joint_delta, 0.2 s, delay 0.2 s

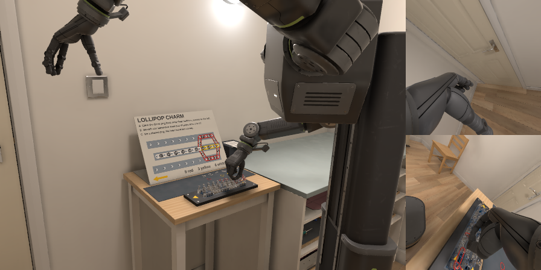R joints -53 20 29 117 72 -56 -71, 185 -344 46, 0 0 -100, 77 64 0, 0, tips 15 35 92, 16 44 93, 6 38 53, -8 36 47, -18 35 43. L joints 123 28 -112 98 83 -67 72, 568 71 461, 0 0 -100, -100 0 0, 81, tips 13 10 103, 18 -89 104, 3 -89 105, -11 -90 102, -24 -88 86. Torso joints 859. Base. Camera 238 682 466, 7 -97 -23, -100 -8 1

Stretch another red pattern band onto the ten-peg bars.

R492495501495507505485500t501507495i501492495m500500500r500500500l500500500 B500500500
